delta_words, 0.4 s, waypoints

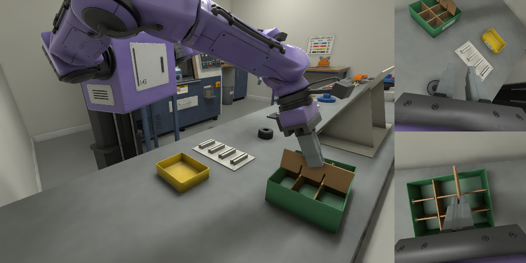R 247 225 361, 32 90 -30, -68 0 -73, 2. L 242 108 715, -28 68 -68, -96 -20 19, 24. Base. Camera 1196, -1 38 92, 100 3 0

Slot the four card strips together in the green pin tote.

R down 12 away 1 tipnear 1 tipright 1 close 2 L near 1 ccw 1 B499500500
